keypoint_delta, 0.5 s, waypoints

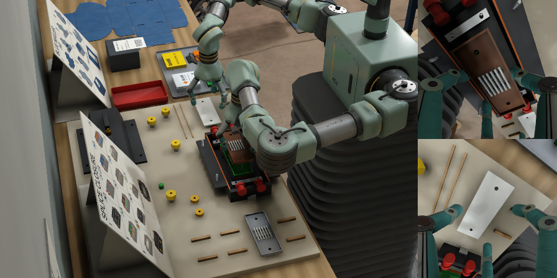R -27 1213 1727, 0 100 0, 97 0 26, 90, tips 0 -53 147, 46 27 147, -46 27 146. L 64 1184 1455, -1 100 -1, -96 -1 -26, 69, tips 0 48 147, 33 -21 146, -35 -21 146. Base. Camera 1291, -2 62 78, 100 2 0

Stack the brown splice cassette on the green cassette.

R500500499496501500505500501t500500500i500500500m499500500 L499508497517501506487499498t500485498i499509499m503510499 B500500500
